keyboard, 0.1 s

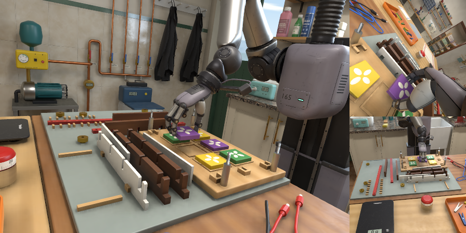R 46 174 552, -4 100 7, -87 0 -50, 52, tips 14 8 105, 18 73 105, 3 73 105, -9 34 55. Base. Camera 261, 3 25 97, 99 -12 0

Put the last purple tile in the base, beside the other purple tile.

> d3 f9 w1 x15
